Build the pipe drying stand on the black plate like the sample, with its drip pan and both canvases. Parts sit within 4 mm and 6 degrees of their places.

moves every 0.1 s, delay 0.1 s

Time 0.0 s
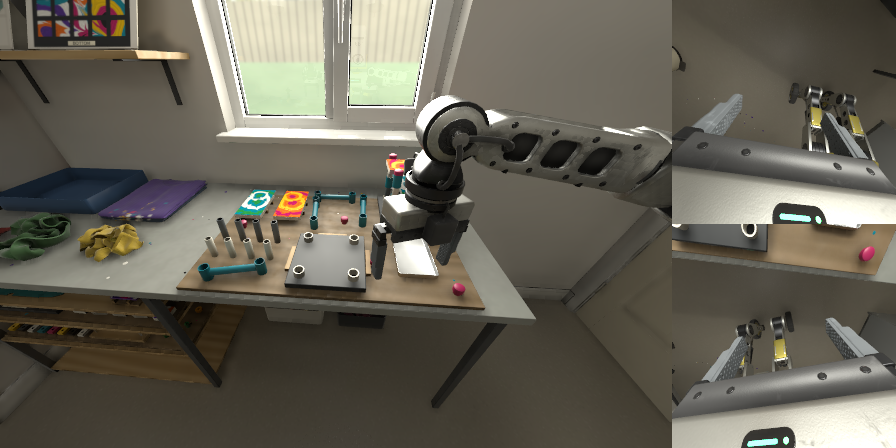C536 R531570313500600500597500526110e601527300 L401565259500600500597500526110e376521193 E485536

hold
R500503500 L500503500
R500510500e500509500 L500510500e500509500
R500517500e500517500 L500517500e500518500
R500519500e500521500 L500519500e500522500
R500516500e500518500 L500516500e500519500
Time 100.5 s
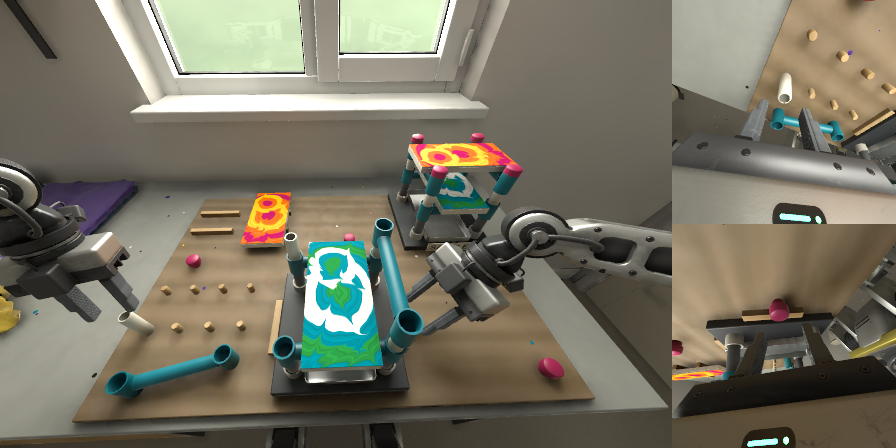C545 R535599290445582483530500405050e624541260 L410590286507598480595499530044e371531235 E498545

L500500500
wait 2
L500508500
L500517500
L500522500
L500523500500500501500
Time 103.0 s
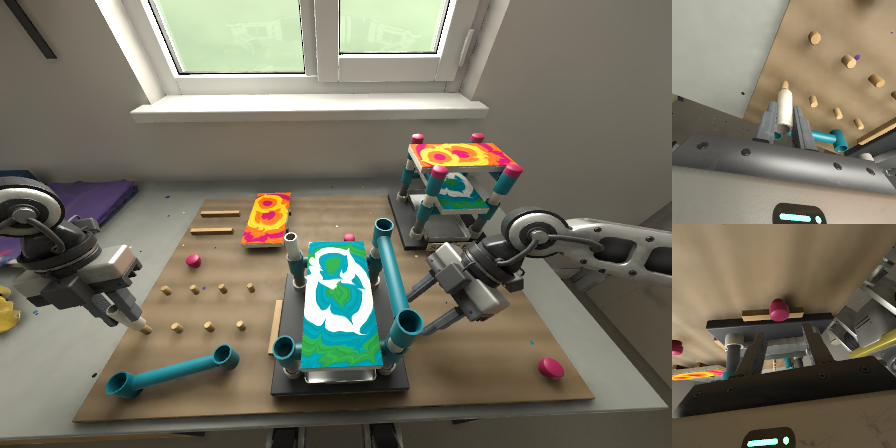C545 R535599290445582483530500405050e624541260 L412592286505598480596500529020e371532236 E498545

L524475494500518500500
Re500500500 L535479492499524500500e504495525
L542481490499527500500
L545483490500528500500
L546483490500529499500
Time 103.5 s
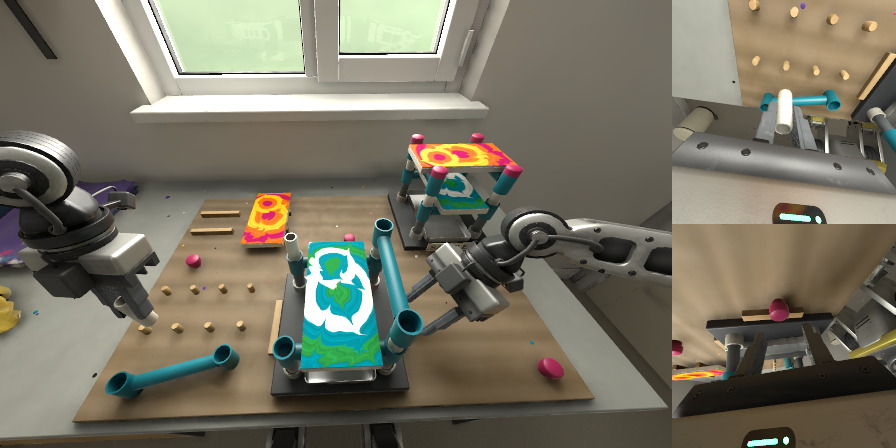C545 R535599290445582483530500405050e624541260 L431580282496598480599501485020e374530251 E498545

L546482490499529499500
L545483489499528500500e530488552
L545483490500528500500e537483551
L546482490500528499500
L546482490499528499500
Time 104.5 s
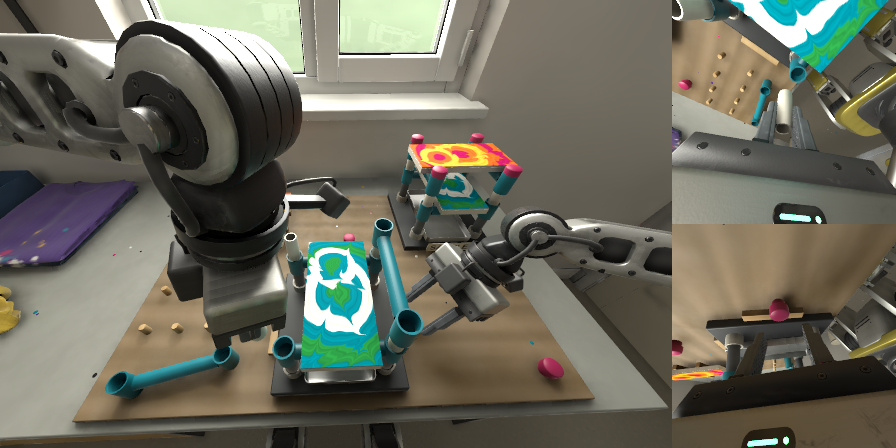C545 R535599290445582483530500405050e624541260 L479563272480598493534501406020e421512295 E498545

L511514498e514506506
L505517499500501499500
L502511499
hold
hold
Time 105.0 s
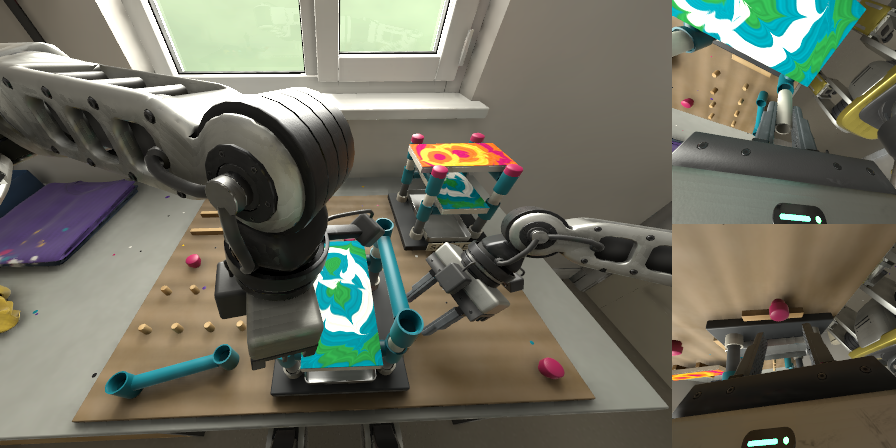C545 R535599290445582483530500405050e624540260 L483568271480598494530500405020e425514297 E498545

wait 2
L499505501
L499509501
L499511500499500500500
L500513499
L500515500
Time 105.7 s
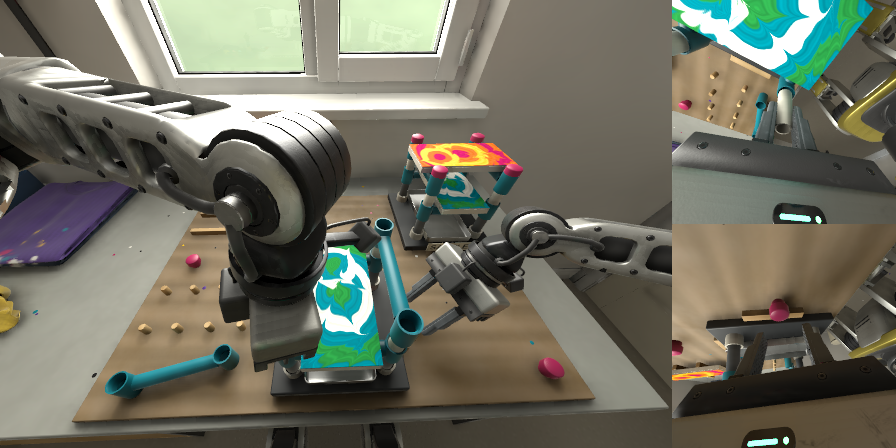C545 R535599290445582483530500405050e624540260 L482572271480598493530499405020e425518298 E498545

L500514500
L500508500
hold
L500502500
hold
L500502500500500500524
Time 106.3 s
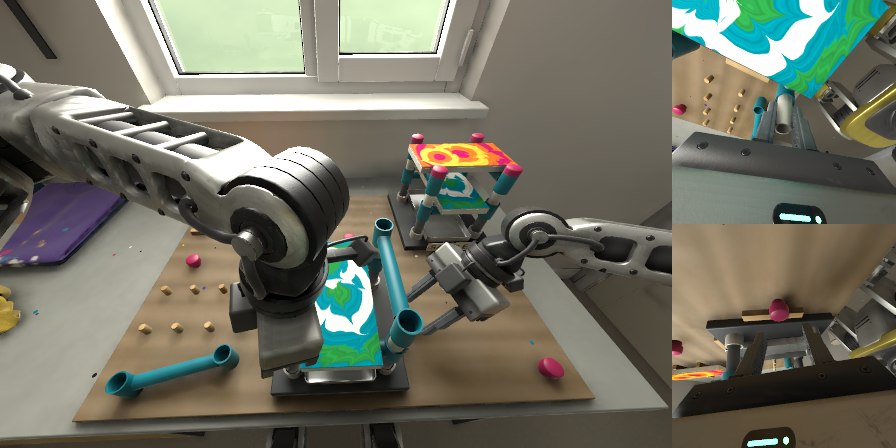C545 R535599290445582483530500405050e624540260 L482577271480598494530500405020e425520299 E498545

hold
hold
hold
hold
hold
L500491500
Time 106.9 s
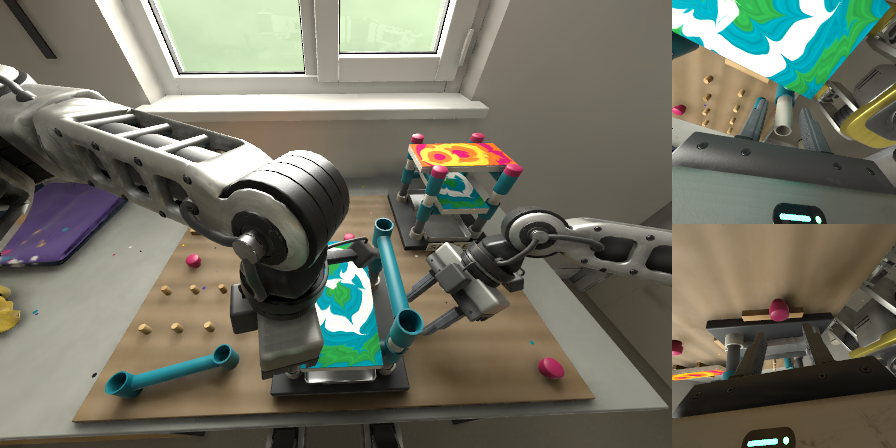C545 R535599290445582483530500405050e624540260 L482577271480598493530500405044e425520299 E498545

L500480500
L500469501
L500462501e498476494
L498463501
L496469501500497501497
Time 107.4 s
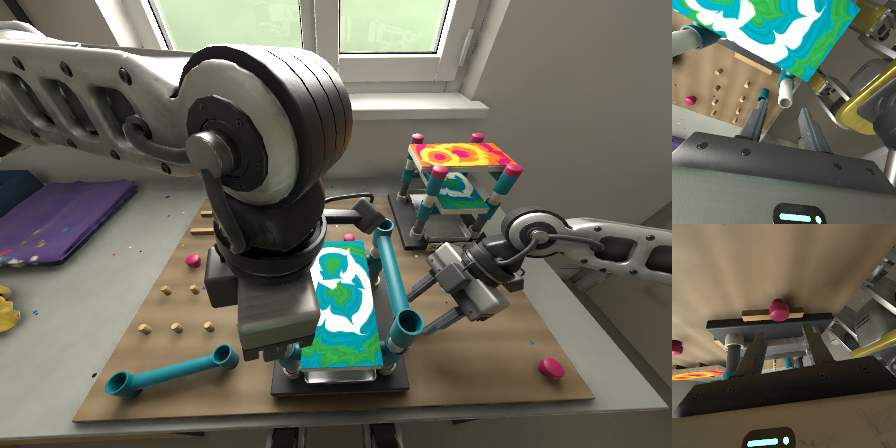C545 R535599290445582483530500405050e624540260 L482560271480598494530500405044e424510296 E498545

L493483503501489502500
L490497505502479503500
L485508506502471504500e482498493
L481514507502466505500e477500491
L480517508502464505500e475503490
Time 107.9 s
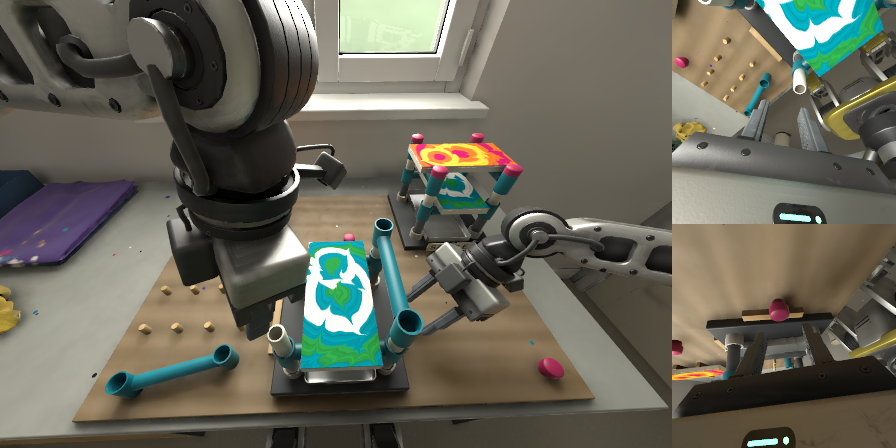C545 R535599290445582483530500405050e624540260 L475559274478597487567505426041e416508292 E498545

L480518509503463505500
L480517509503463505500
L480517509503464505500
L481517509503464505500
L481517508503464505500e476505485
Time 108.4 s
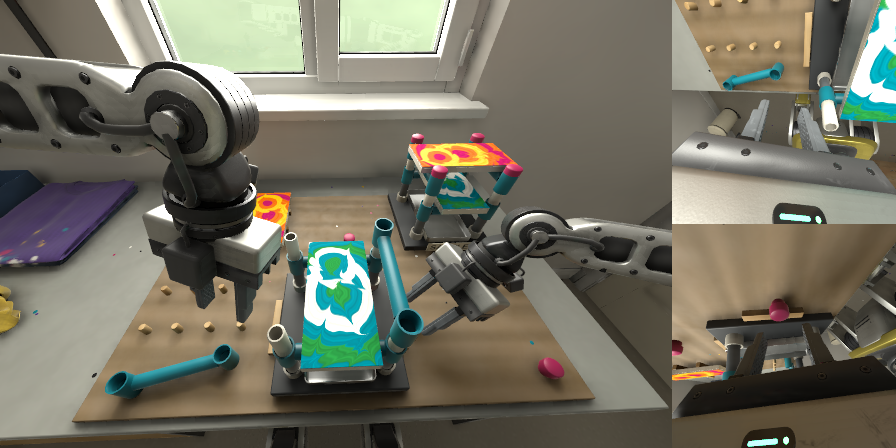C545 R535599290445582483530500405050e624540260 L464569279482596478598516487041e402512286 E498545

L481517506503463505500
L481517503503463505500
L481518499503464505500
L481518495503464505500
L481517492503464505500e476506475
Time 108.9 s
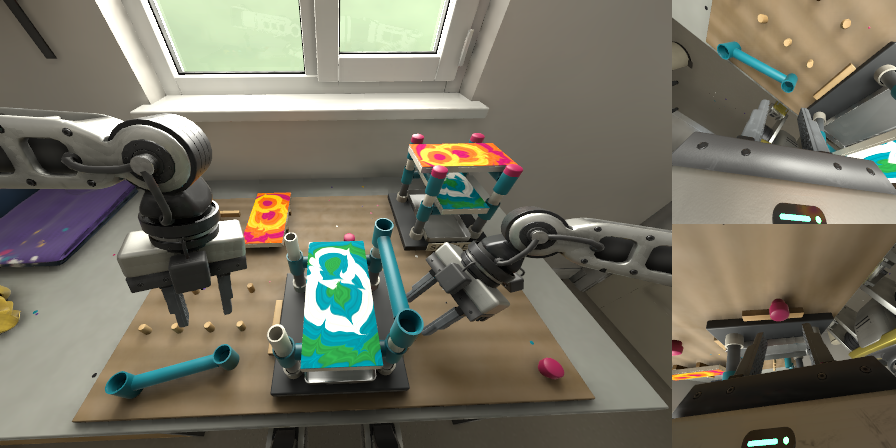C545 R535599290445582483530500405050e624540260 L453579280491596473580523555041e390517275 E498545

L481517491503464505500
L482518492503463505500
L481518492503463505500
L481518492503464505500
L481517492503464505500
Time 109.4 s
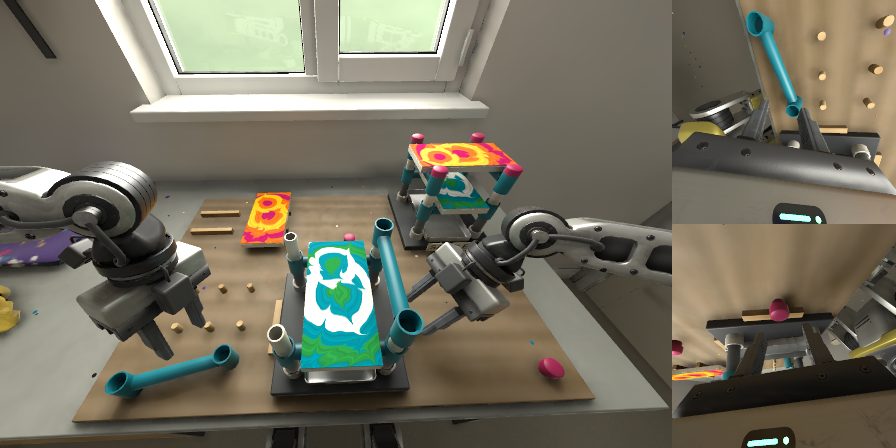C545 R535599290445582483530500405050e624540260 L443589275501597475523524594041e378523259 E498545

L482517492502465504500
L484516493502468504500
L489514496502478503500
L494512498501489502500
L497507499
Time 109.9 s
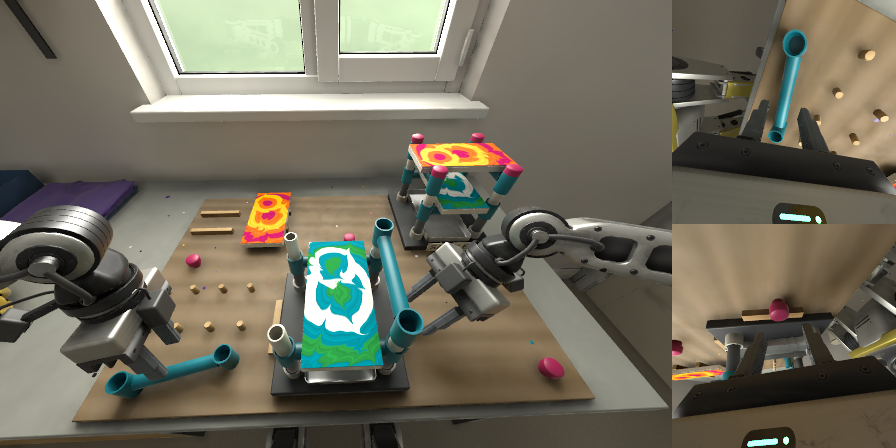C545 R535599290445582483530500405050e624540260 L436597272506598480475521594041e373529245 E498545

hold
L500500500500500500500
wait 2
L501507500
L501515499e503500506
L501520497
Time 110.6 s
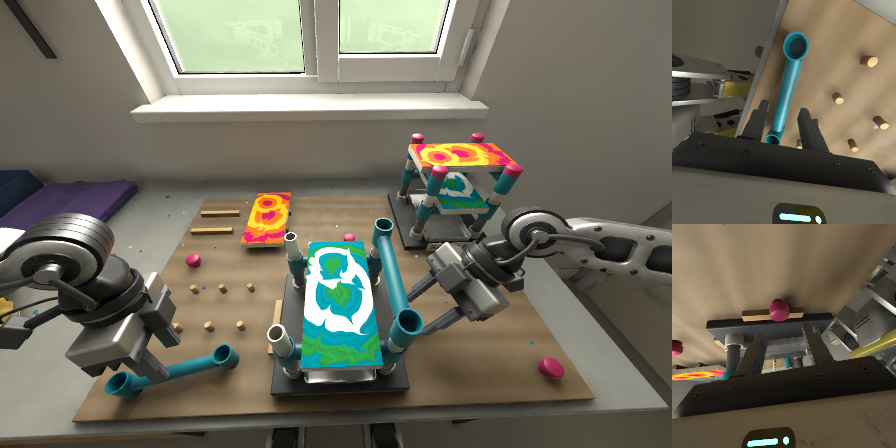C545 R535599290445582483530500405050e624540260 L436600271506598480474521594041e373529246 E498545

L501520496
L501518496
L501515498
L500508499
L500502499
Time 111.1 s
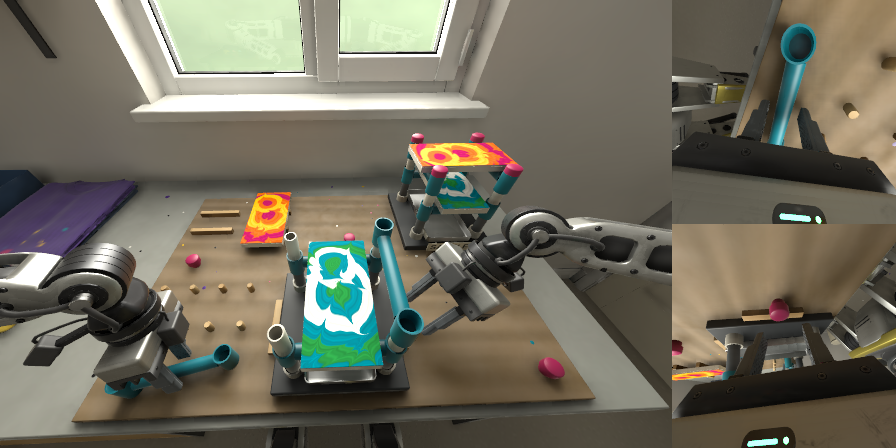C545 R535599290445582483530500405050e624540260 L436610270506598480474521594041e373531249 E498545

hold
L500500500500500500460
hold
hold
hold
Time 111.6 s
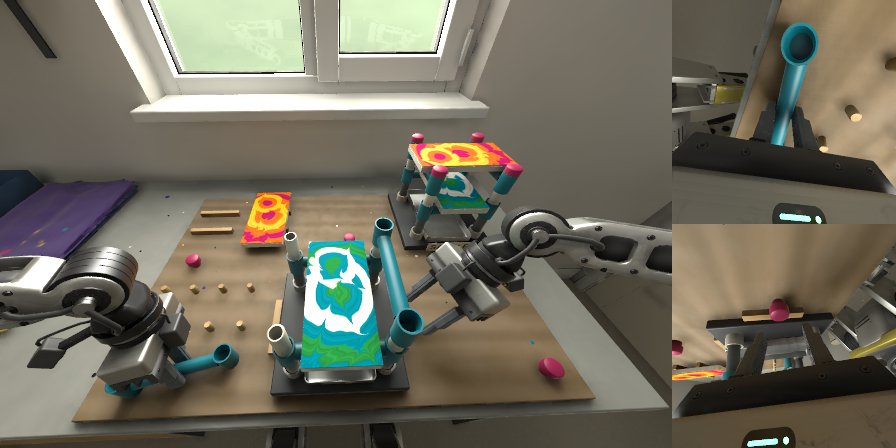C545 R535599290445582483530500405050e624540260 L436610270506598480474521594020e373531248 E498545

hold
hold
L501490500
L501479502500502500500
L503469506500513500500
L506461510500525500500
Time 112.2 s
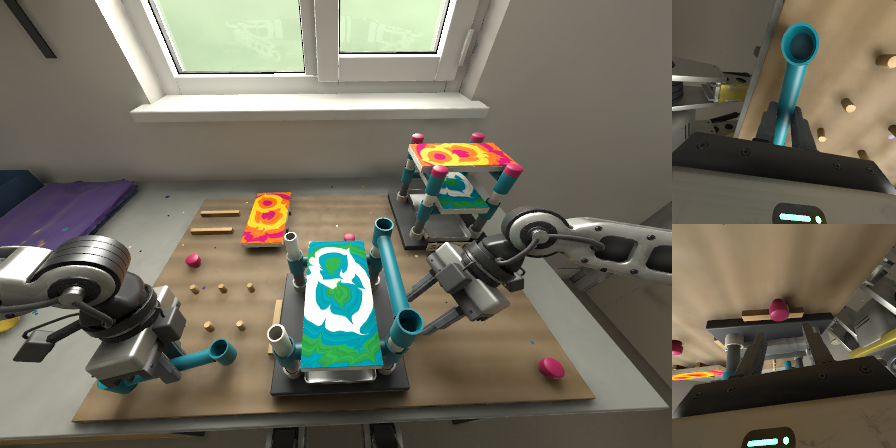C545 R536599290445582483530500405050e625540260 L437601271504598480482521596020e374529249 E498545

L509454512500532500500e510478524
L512452514500534500500e515473529
L516453514500533501500
L522456514499532500500
L528461514499534500500
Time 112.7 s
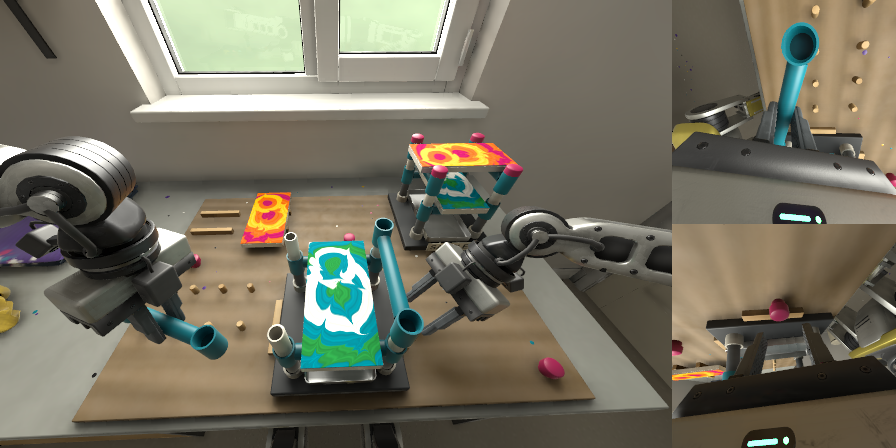C545 R535599290445582483530500405050e624540260 L445576278491598481542521589020e382515264 E498545

L533465513500536500500
L538468512500535500500e540473535
L541469512500533500500e543474531
L542470512500532499500e544478526
L541472511500533499500e542483521
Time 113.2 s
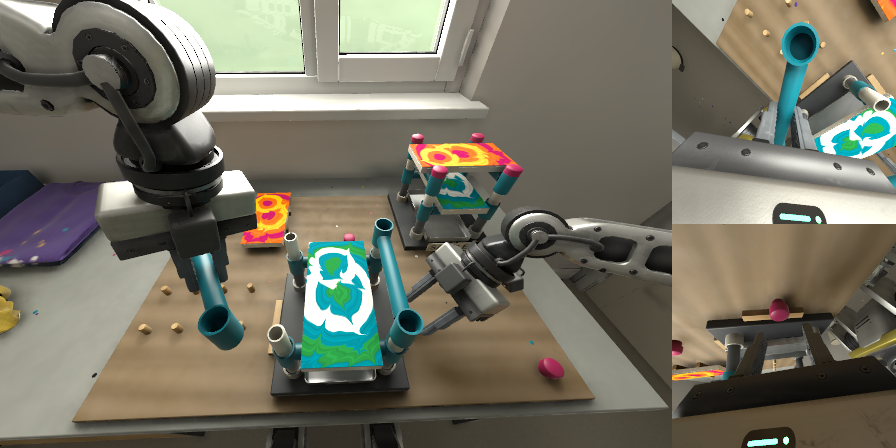C545 R535599290445582483530500405050e624540260 L466557285481598491587521544020e404501283 E498545

L534480510500533500500e536490517
L527490508500530500500e529497514
L522506507500518499500e522502512
L518519505500506499500
L510524503500501500500
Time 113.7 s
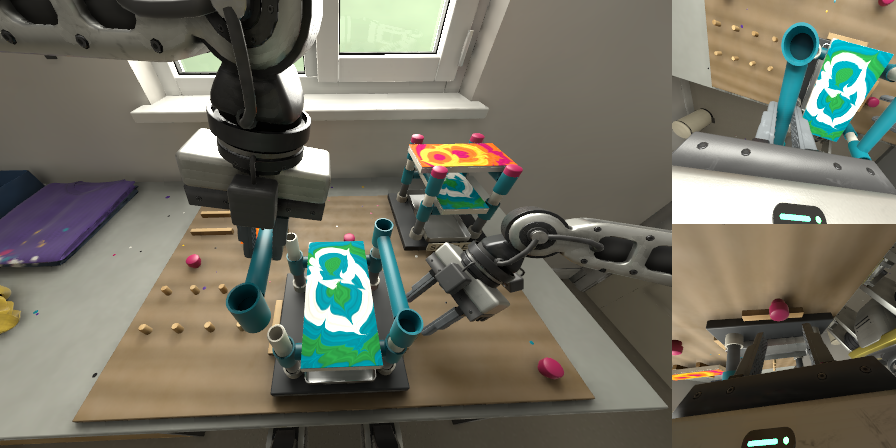C545 R535599290445582483530500405050e624540260 L481556290479598499598521504020e420500291 E498545

L503522501
L501513500
hold
hold
hold
hold
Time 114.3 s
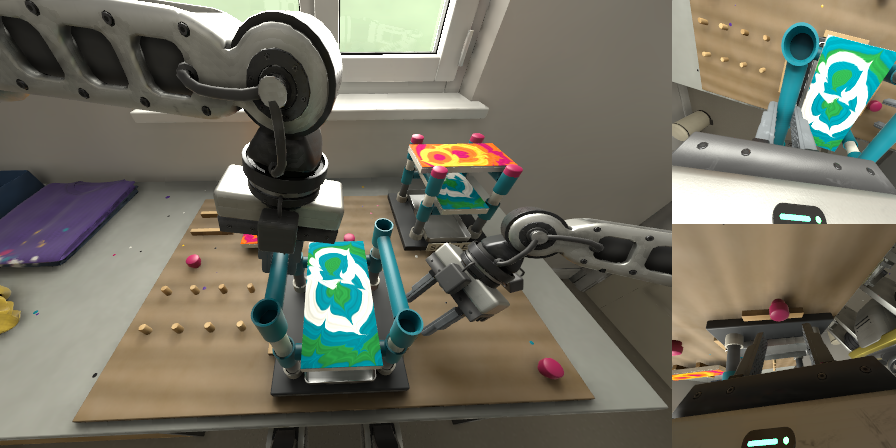C545 R535599290445582483530500405050e624540260 L482562290479598499598521504020e421503293 E498545

R500510500 L500503500
R500519500 L501507499
R500522500 L501511499501501500500
R500519500500500500460 L501513500
R501511500500500500460 L500514500
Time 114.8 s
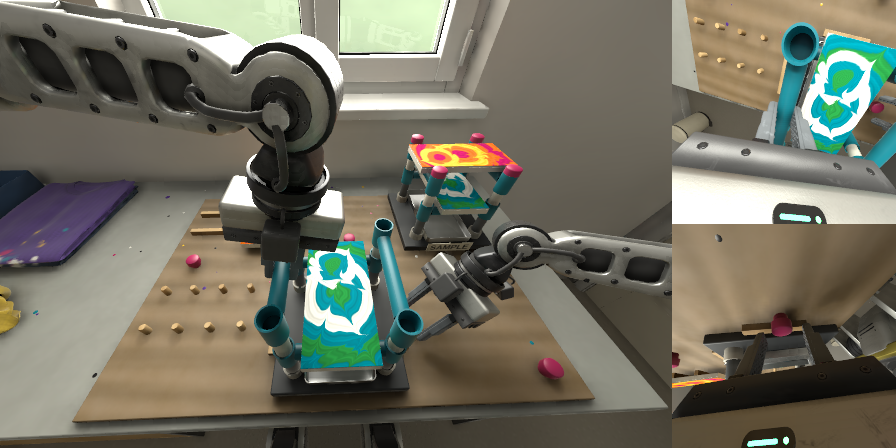C545 R535608290445582483530500405048e623543261 L482566290479598500598521503020e422505294 E498545

R500503500501500500460 L500514500
R500501500500500500490 L500511500
R500501500500500500490
R500501500500500500490
hold
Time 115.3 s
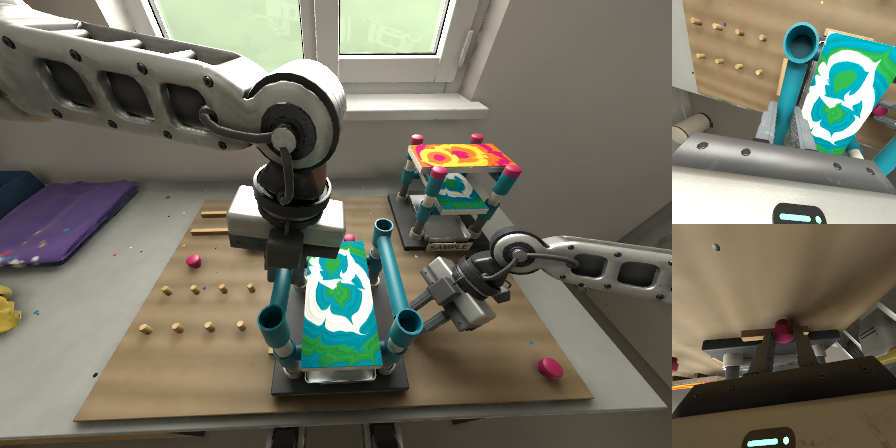C545 R535608290445582483530501405027e623544261 L482568290478598500598522503020e422506294 E498545

hold
hold
L500509500500499499522
hold
hold
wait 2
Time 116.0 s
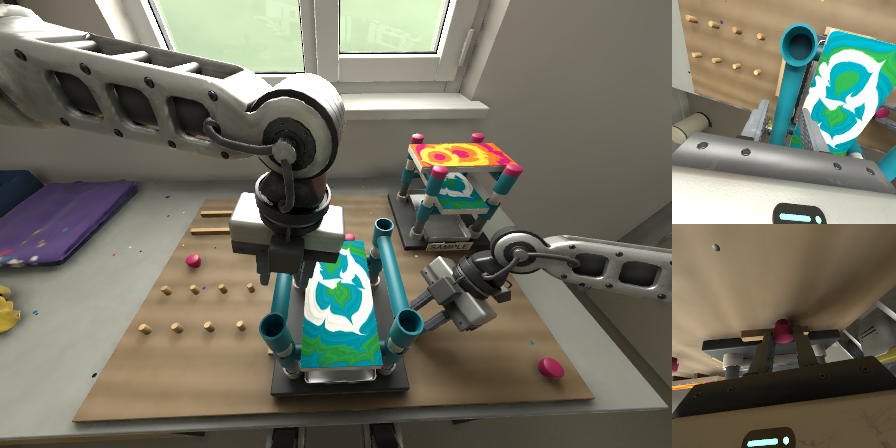C545 R535608290445582483530500405027e624543261 L482570290479598500598521504042e422507294 E498545

L500500500
L500500500
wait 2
R500492500 L502492500
R500481500 L503482501
R500467501 L498472501500500499500
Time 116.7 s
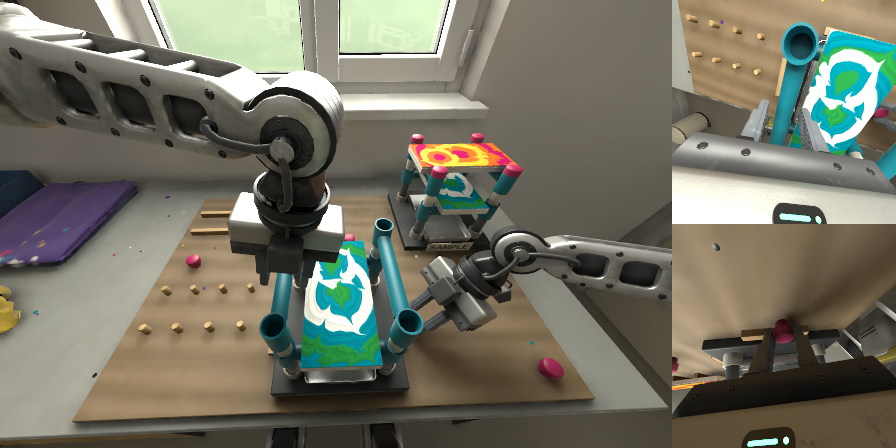C545 R535606290445582483530500405027e624542260 L482568290479598500598521504042e422505294 E498545

R500458501 L490467502500499499500e486484488
R500452500 L476471505500497498500e471489483
R500450499 L464477507500494496500e457498478
R499450500 L456482508501494495500e451505473
R499450500 L453486508501494496500e453509470
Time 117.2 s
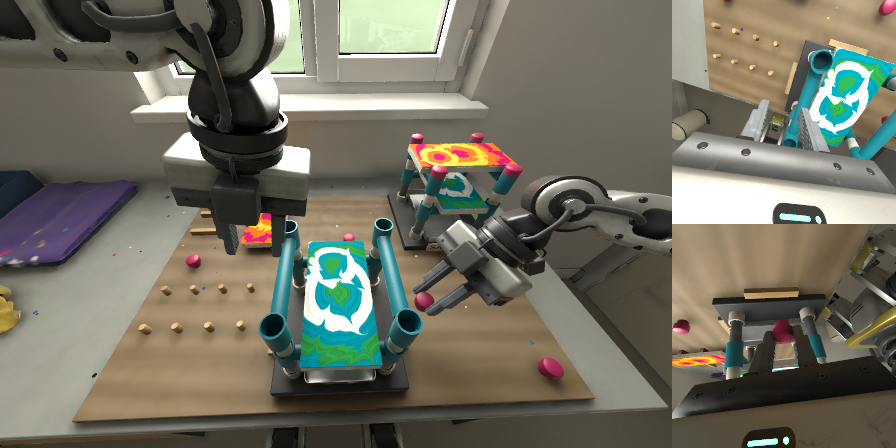C545 R536581290445582484530501404027e626535259 L470553292485599499598516510042e404502283 E498545

R497451497499497500500 L453491508500494496500e456513468
R492454493499493500500 L452497508500494496500e459517466
R481462486500483500500 L452504508501494496500
R470471479500472500500 L453509508501494496500
R463480478500468500500e462491556 L453514509501495496500
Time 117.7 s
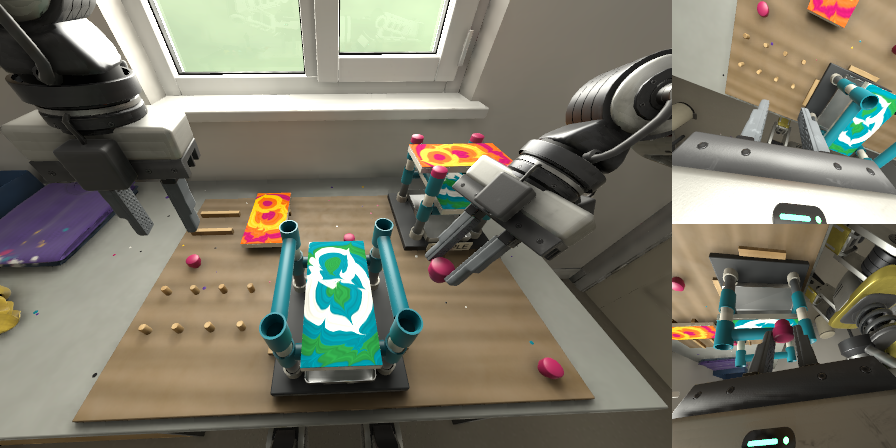C545 R530557285450582473547500412027e618530273 L444551296493600499598506521042e382512264 E498545

R460487482499469501500e455492554 L455518508501495496500
R458491485499470501500e446492551 L462522506500495497500
R456493487500471500500 L470524506500496498500
R454493488500471500500 L482524504
R454493489500471501500 L493520501501499500500
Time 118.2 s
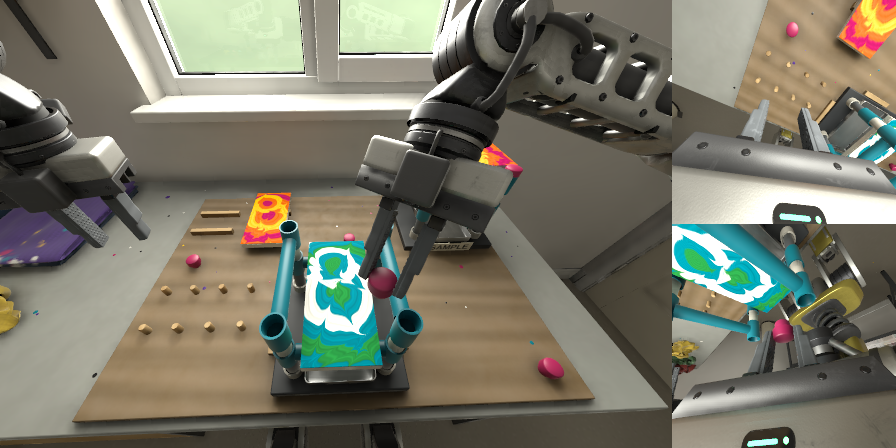C545 R507550276474582449588500453027e586525300 L423562300500600499596500530042e374523249 E498545

R456494489500470501500 L499511500
R459496489500471500500
R468502492500478500500
R478510495501487501500
R489516497501494501500
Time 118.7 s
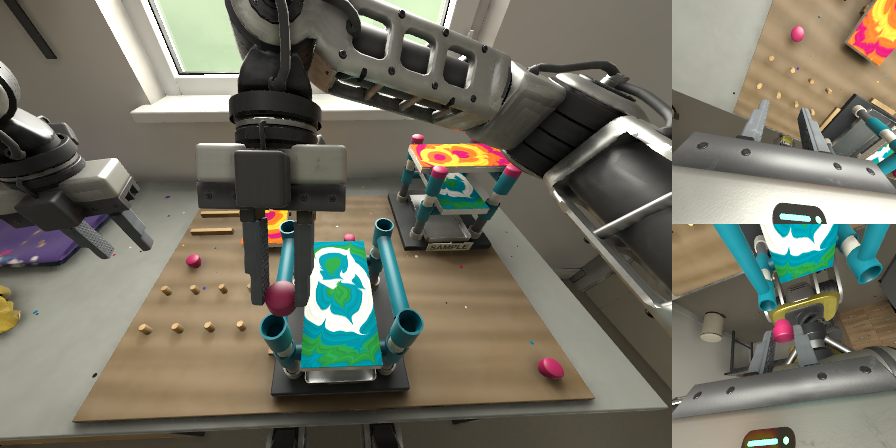C545 R486549271501582442600499501027e553524306 L422566300500600500595500530042e374523248 E498545

R495518499
R498511500 L500500500
hold
hold
R500500500
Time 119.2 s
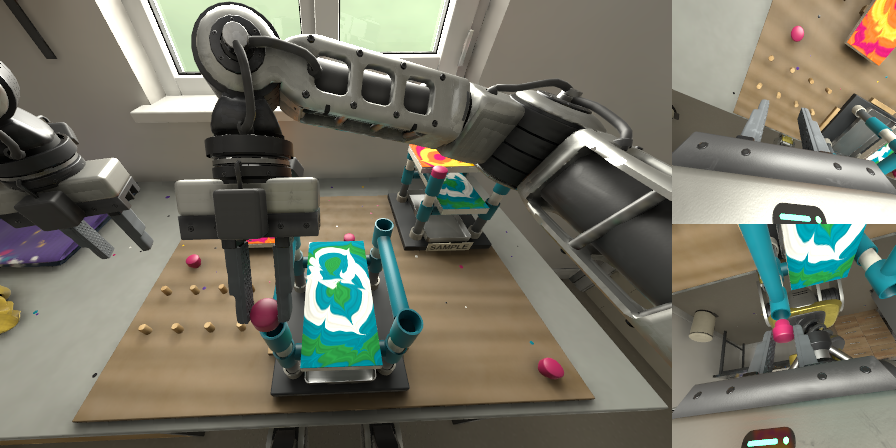C545 R483555270502582443600500504027e552527307 L422566300500600500595500530042e374523248 E498545

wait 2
R500504500
R500508501499500500500e502501500
R500510501e501501500
R500509501e500503500
R500510500e501506500 Le500498500
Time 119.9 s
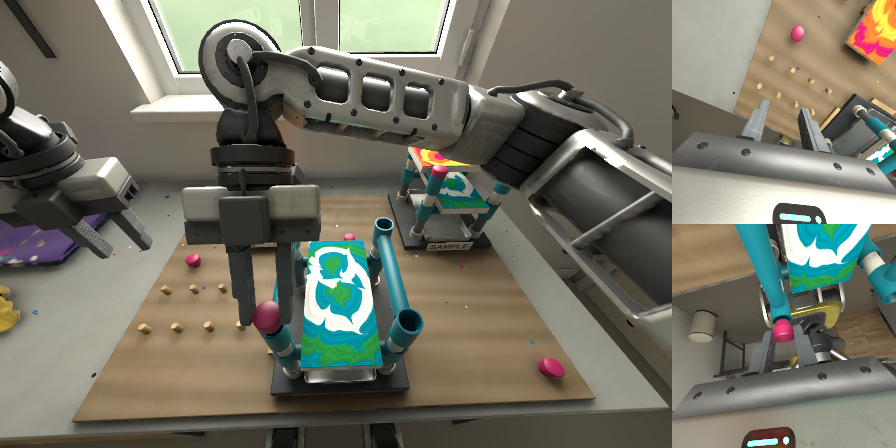C545 R483557271502582442600500504027e552527307 L422566300500600500595500530042e374523248 E498545

R500510500e501508501
R500506500e500505501
Re500502500
R500502500
hold
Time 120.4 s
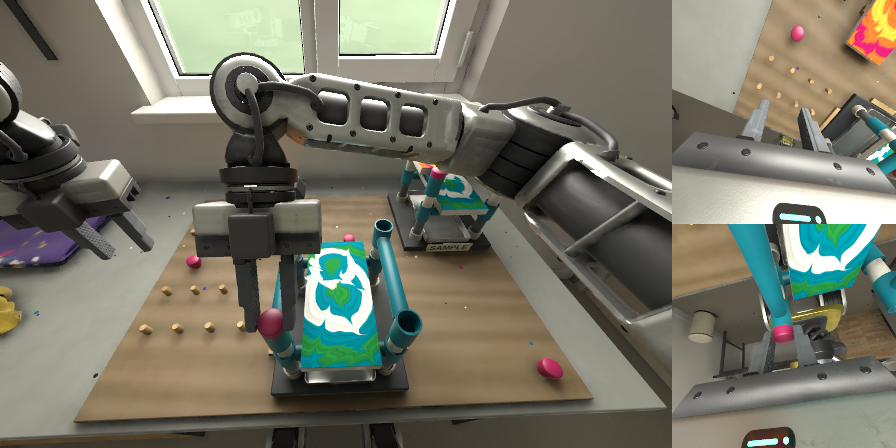C545 R483561271502581442600500504027e553530307 L422567300500600500595500530042e374523248 E498545

R500502500501500500523
hold
hold
hold
hold
R500500500
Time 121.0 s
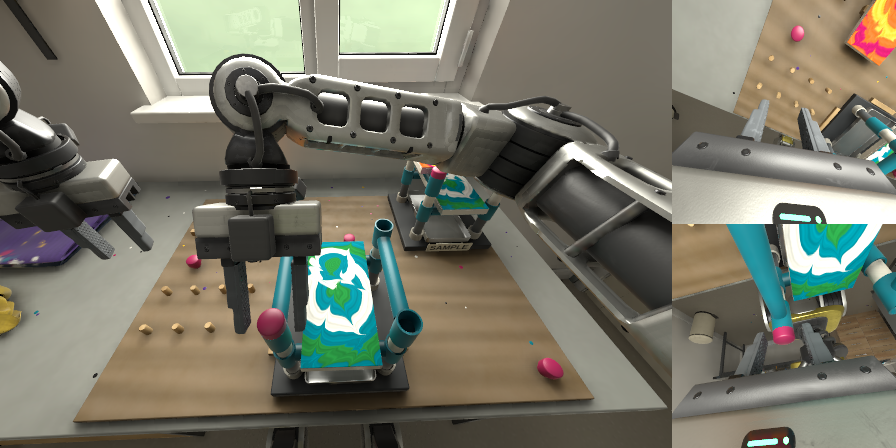C545 R483562271502582443600500504050e553530307 L422566300500600500595500530042e374523248 E498545

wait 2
R500491500 L502490501500500500508
R501481500 L505482502
R506470500 L514485507
R514465500 L525494512
R526473501502502500500 L536506518
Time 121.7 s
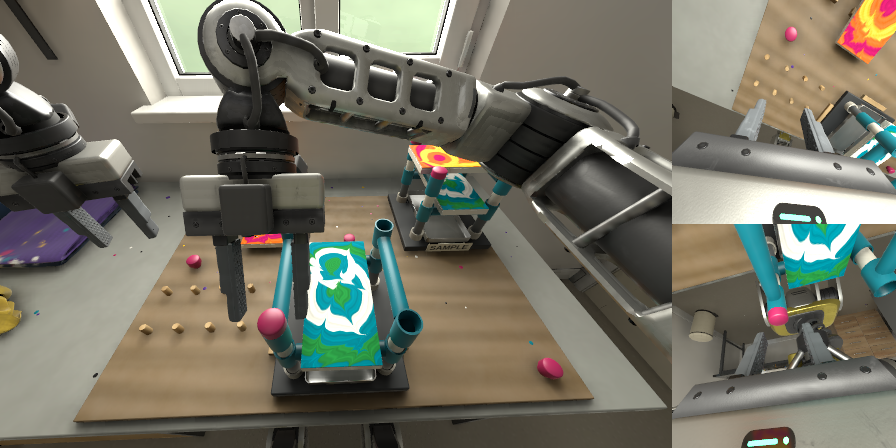C545 R486550271502582443600500504050e554524307 L429561303500600500595500530050e377520255 E498545

R538487501504503499500e537489497 L543515521e522492540
R545501501505503499500e546497495 L546518523e526494541
R548510501505503499500e550505491 L546518522e530496541
R549515501505503499500e552510488 L546519522
R549515501505503499500e552509483 L546518523
